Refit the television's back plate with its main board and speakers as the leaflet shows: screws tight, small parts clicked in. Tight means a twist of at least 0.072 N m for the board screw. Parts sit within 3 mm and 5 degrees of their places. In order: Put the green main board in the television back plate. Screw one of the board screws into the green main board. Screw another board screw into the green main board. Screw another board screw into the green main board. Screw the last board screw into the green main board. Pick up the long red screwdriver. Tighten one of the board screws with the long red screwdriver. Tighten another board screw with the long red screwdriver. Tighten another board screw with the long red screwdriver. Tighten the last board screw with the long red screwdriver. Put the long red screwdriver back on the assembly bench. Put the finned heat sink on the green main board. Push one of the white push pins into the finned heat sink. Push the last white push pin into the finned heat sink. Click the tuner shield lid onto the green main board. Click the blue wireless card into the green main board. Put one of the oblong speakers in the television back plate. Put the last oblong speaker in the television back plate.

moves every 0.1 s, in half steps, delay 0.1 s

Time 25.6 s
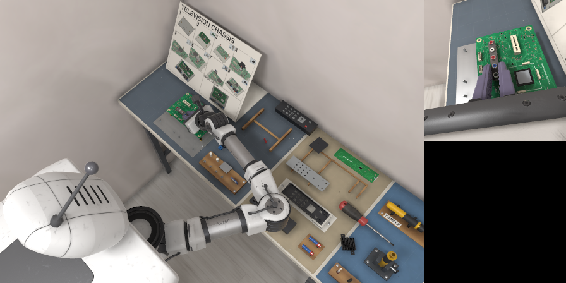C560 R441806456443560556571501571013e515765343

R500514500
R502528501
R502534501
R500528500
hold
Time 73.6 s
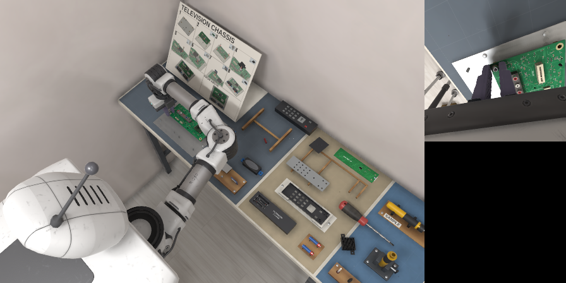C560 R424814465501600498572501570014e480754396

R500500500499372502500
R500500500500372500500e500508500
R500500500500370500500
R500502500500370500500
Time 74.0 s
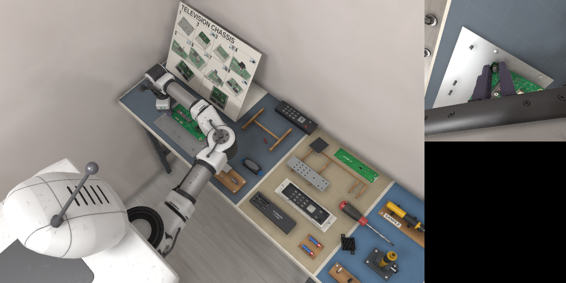C560 R424814465500600498491502600014e480755396

R500500500499370502500
R500500500499372502500
R500500500499372502500
R500500500500370500500
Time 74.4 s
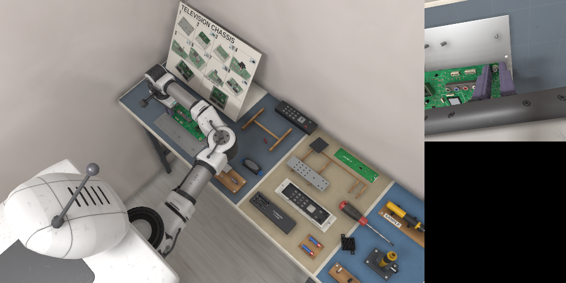C560 R424814465500600498417501556014e480756396

R500500500500370500500
R500500500500370500500
R500500500500398500486
R500500500500444500500
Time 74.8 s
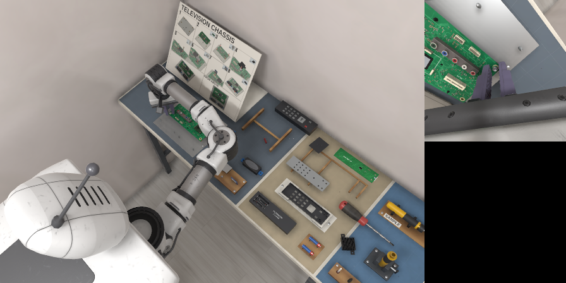C560 R424814465500600499404500471014e480756396

hold
hold
hold
hold
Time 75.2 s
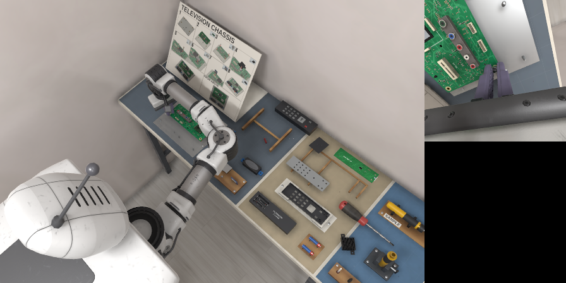C560 R424814465500600499414500448008e480756396

R500500500500526500500
R500500500500574500500
R500500500500612500500
R500500500500628500500e499504502
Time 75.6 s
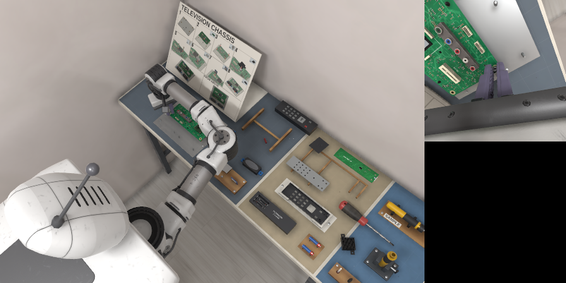C560 R424814465500600499405500467008e480755396

R500500500500630500500
R500500500500630500500
R500500500501628498500
R500500500501628498500
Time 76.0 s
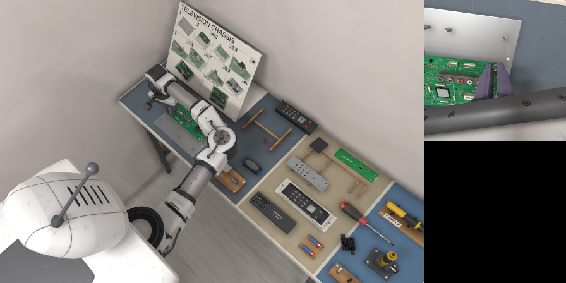C560 R424814465500600498415501552008e480756396

R500500500500630500500
R500500500500630500500e499506502
R500500500500630500500
R500500500501628498500
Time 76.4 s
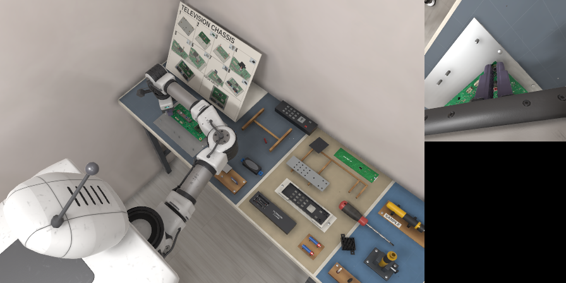C560 R424814465500600498487502599008e480755396

R500500500501628498500
R499500502501630498500
R499500502500630500500
R499500502501630498500
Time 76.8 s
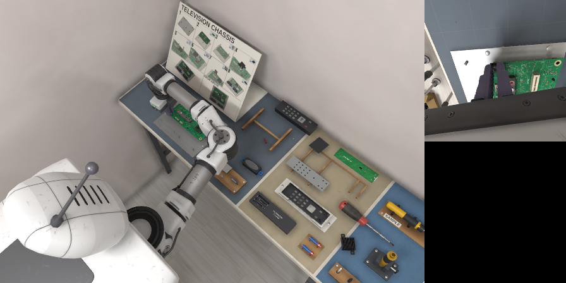C560 R424814465500600498568501573008e480755396

R500500500501630498500
R500500500501630498500
R500500500503628499500
R499500502500628500500
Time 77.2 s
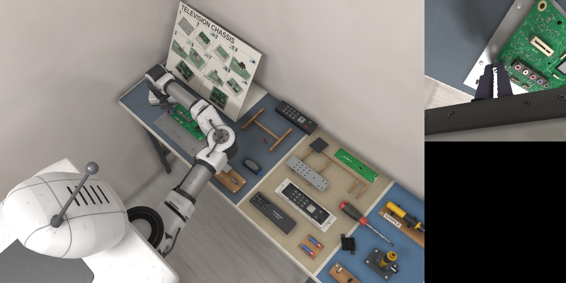C560 R424814465500600498600500492008e480754396

R499500502500630500500e501500498
R499502502500630500500
R500502500501630498500
R500502500501628498500
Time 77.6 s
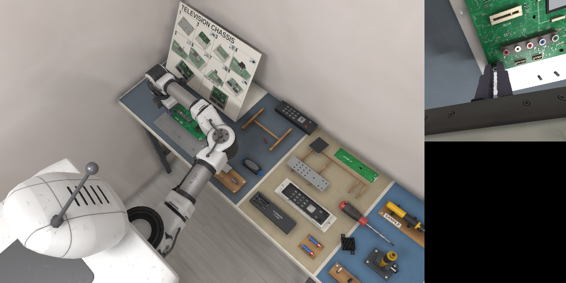C560 R424814465500600498557499418008e480753396

R500502500500628500500
R500502500500630500500e499504502
R500502500500604500500
R500502500500556500500
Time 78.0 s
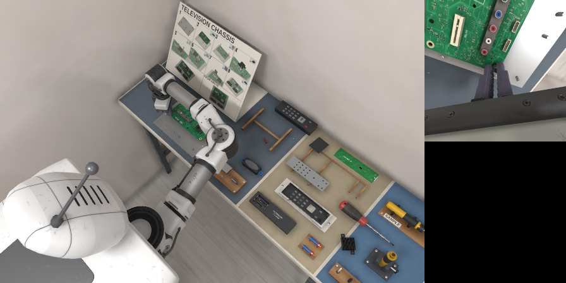C560 R424814465500600499484499401008e480752396

hold
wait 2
R500500500500500500510
R500500500500500500506
hold
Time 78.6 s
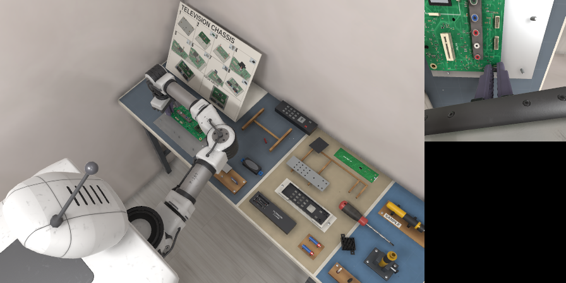C560 R424814465500600499450499414008e480753396

hold
hold
hold
R500500500500474500500
R500500500500426500500
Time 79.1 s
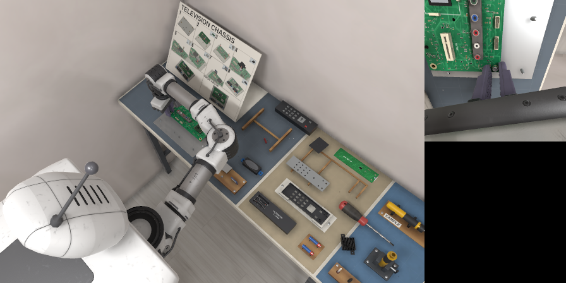C560 R424814465500600499450499413014e480753396

R500500500500388500500
R500500500500372500500
R500500500500370500500
R500500500500370500500
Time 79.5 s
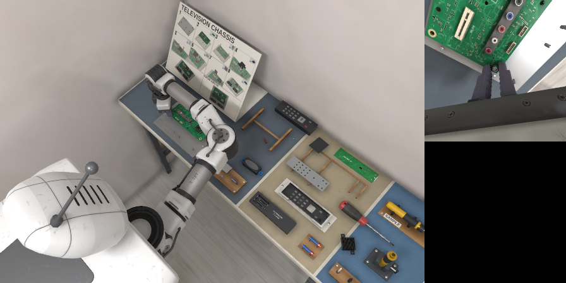C560 R424815465500600499512499401014e480753396

R500500500500372500500
R500500500500372500500
R500500500500370500500
R500500500500370500500e499508502
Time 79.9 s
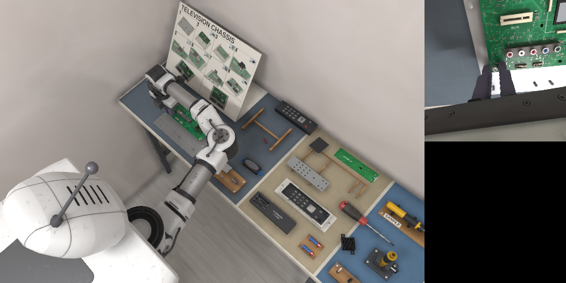C560 R424815465500600499584499446014e480753396

R500500500500370500500
R500500500499372502500
R500498500499370502500
R500500500500370500500
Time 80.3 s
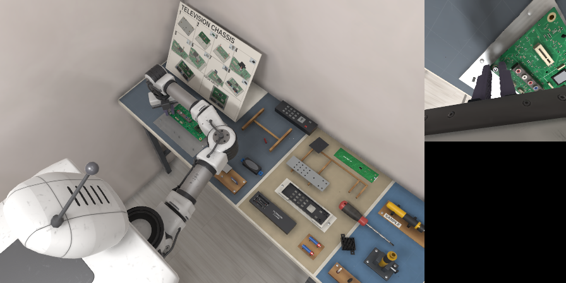C560 R424814465500600499595500532014e480754396

R500500500500370500500
R500500500500372500500
R500500500500372500500
R500500500500370500500
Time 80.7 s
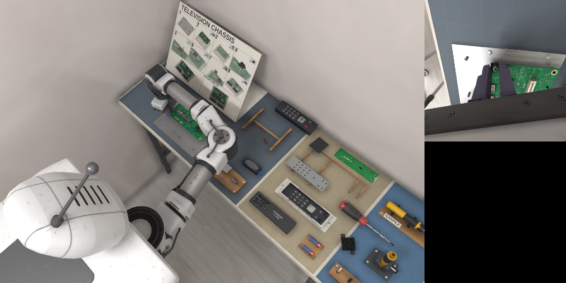C560 R424814465500600499535501594014e480755396

R500500500500370500500e499508502
R500500500499370502500
R500502500499372502500
R502500501500372500500
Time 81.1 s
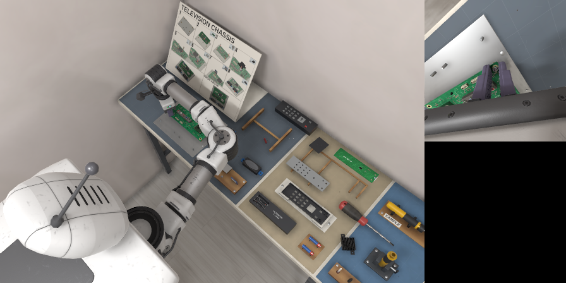C560 R424814465500600499449501586014e480756396

R500500500500370500500
R500500500500370500500
R500500500500370500500
R500500500500372500500
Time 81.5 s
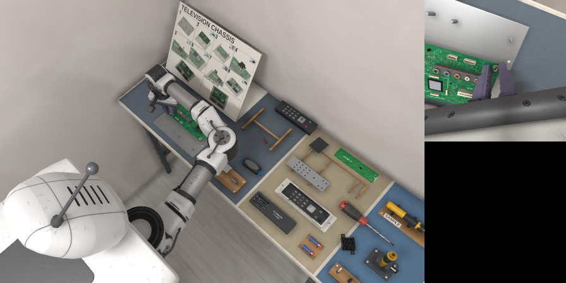C560 R424814465500600499401500515014e480756396

R500500500500398500486
R500500500500444500500
hold
hold
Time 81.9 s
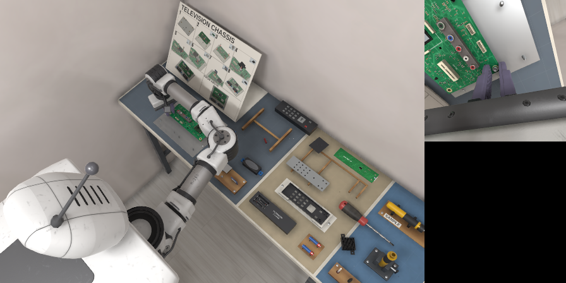C560 R424814465500600499414499449014e480756396

hold
hold
R500500500500526500500
R500500500500574500500e499508502
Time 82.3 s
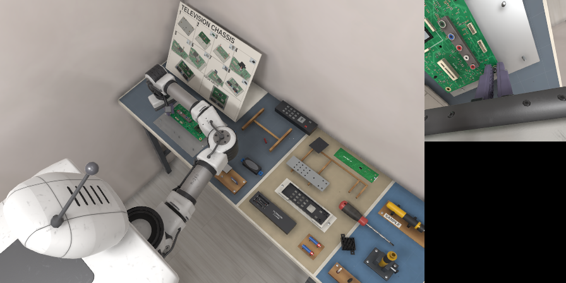C560 R424814465500600499414500448008e480756396

R500500500500612500500
R500500500500628500500
R500500500500630500500
R500500500500630500500
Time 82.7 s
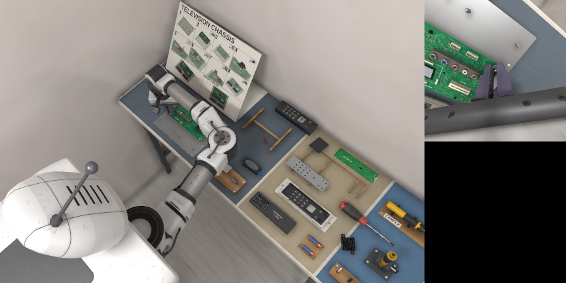C560 R424814465500600499401500510008e480756396

R500500500500628500500
R500500500500628500500
R500500500500630500500
R500500500500630500500
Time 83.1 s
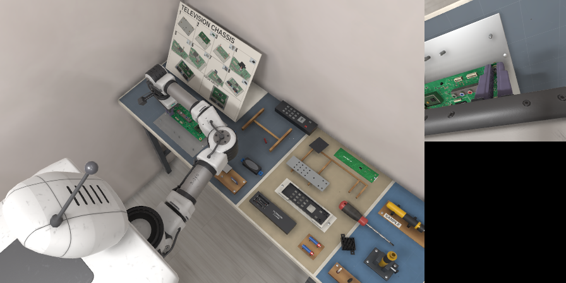C560 R424814465500600499445501584008e480756396

R500500500501630498500
R500500500501628498500
R500500500500628500500e499506502
R500500500500630500500
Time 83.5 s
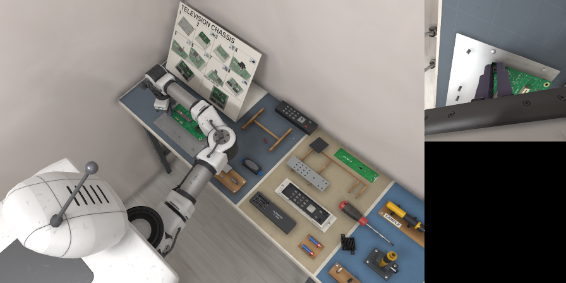C560 R424815465500600499530501595008e480755396

R500500500500630500500
R500500500500630500500
R500500500500630500500
R500500500501630498500
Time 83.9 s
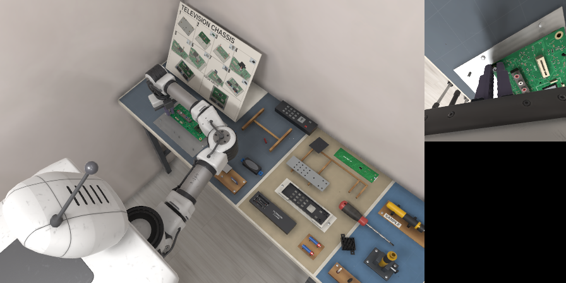C560 R424815465500600499588501547008e480755396

R500500500501628498500
R500500500500628500500
R500500500500630500500
R500500500500630500500
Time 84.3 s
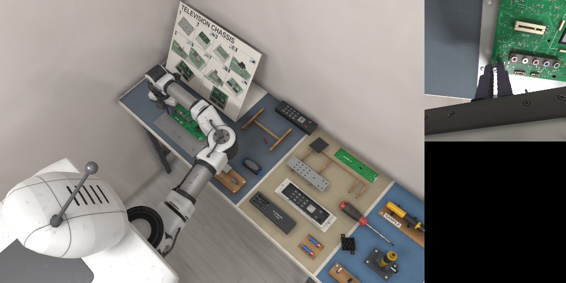C560 R424815465500600499587499451008e480754396

R500500500500630500500
R500500500500628500500
R500500500500628500500
R500502500500630500500e500500500
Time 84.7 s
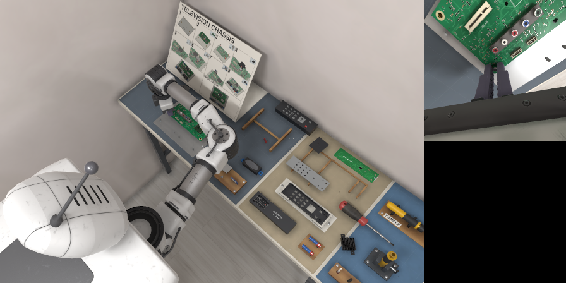C560 R424815465500600499517499401008e480753396

R500500500500604500500
R500500500500556500500
hold
hold
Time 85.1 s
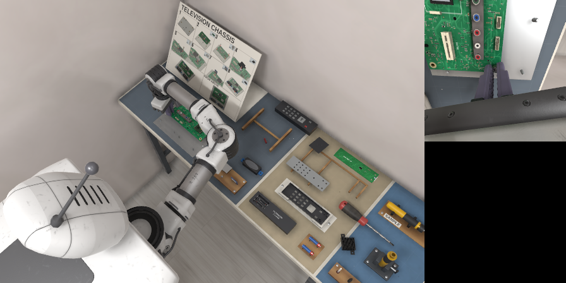C560 R424815465500600499451499413008e480752396

hold
R500500500500500500510
R500500500500500500506
hold
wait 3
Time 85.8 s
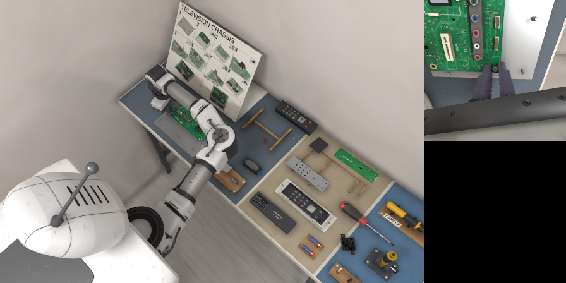C560 R424815465500600499450499413014e480752396

R500500500500474500500
R500500500500426500500
R500500500500388500500
R500500500500372500500
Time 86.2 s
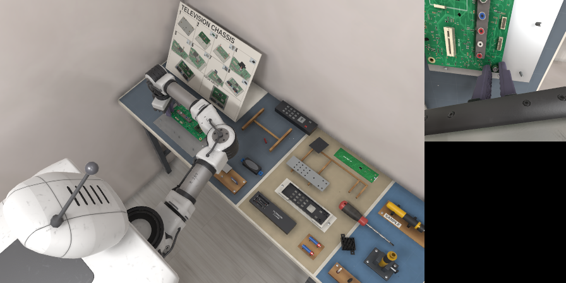C560 R424815465500600499469499405014e480752396

R500500500500370500500
R500500500500370500500
R500500500500372500500e499508502
R499500502500372500500
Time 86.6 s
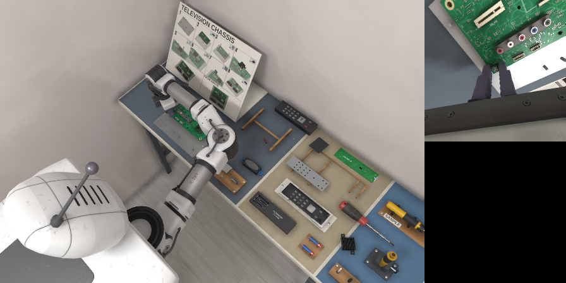C560 R424815465500600499554499416014e480753396

R499500502500370500500
R500498500500370500500
R500500500500370500500
R500500500500372500500
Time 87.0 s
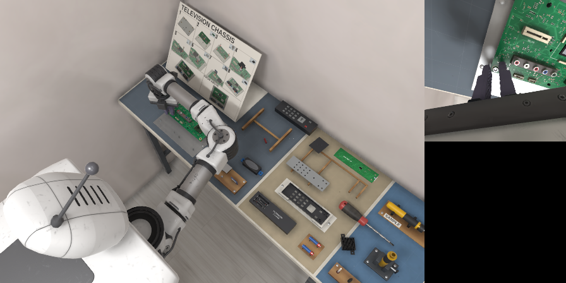C560 R424815465500600499599500488014e480754396

R500500500500372500500
R500500500500370500500e499508502
R500500500500370500500
R500500500499370502500
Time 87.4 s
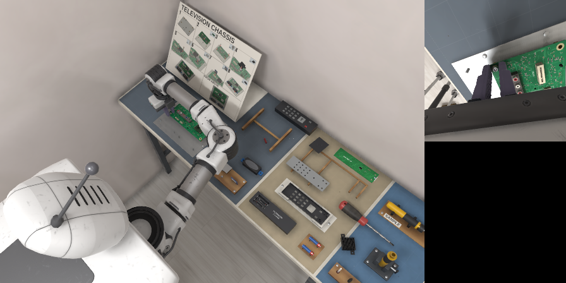C560 R424815465500600499572501570014e480755396

R500500500499372502500
R500500500500372500500
R500502500500370500500
R500500500500370500500
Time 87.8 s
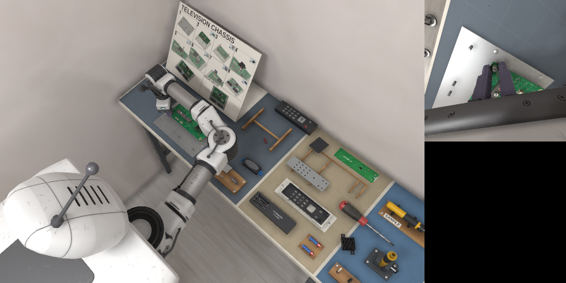C560 R424815465500600499492501600014e480755396

R500500500500370500500
R500500500500370500500
R500500500500370500500
R500500500500372500500e499506502
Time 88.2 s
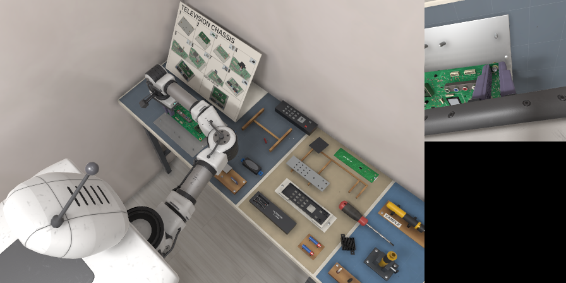C560 R424815465500600499424501565014e480755396

R500500500500372500500
R500500500500370500500
R500500500500396500486
R500500500500444500500
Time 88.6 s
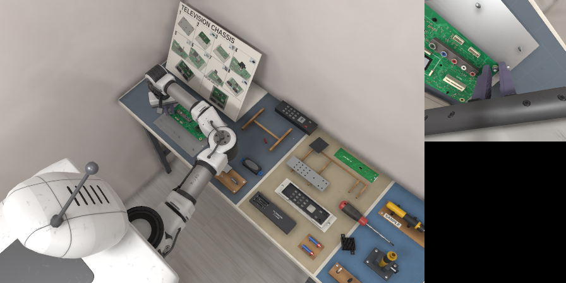C560 R424815465500600499404500471014e480756396

hold
hold
hold
hold
R500500500500526500500
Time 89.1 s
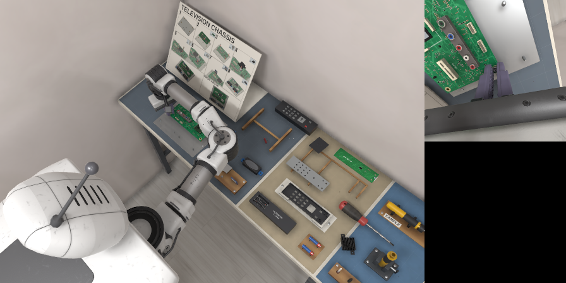C560 R424815465500600499414499448008e480756396

R500500500500574500500
R500500500500612500500
R500500500500628500500e499506502
R500500500500630500500
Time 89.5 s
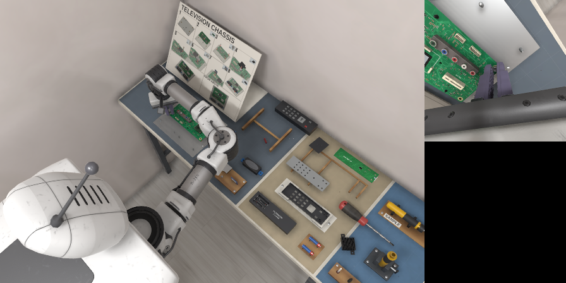C560 R424815465500600499401500488008e480756396

R500500500500630500500
R500500500500628500500
R500500500500628500500
R500500500500630500500
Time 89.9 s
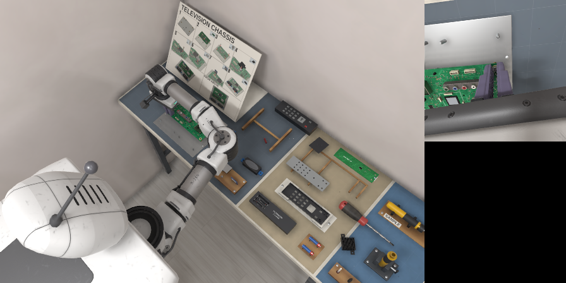C560 R424815465500600499428501570008e480756396

R500500500500630500500
R500500500500630500500
R500500500500628500500
R500500500500630500500
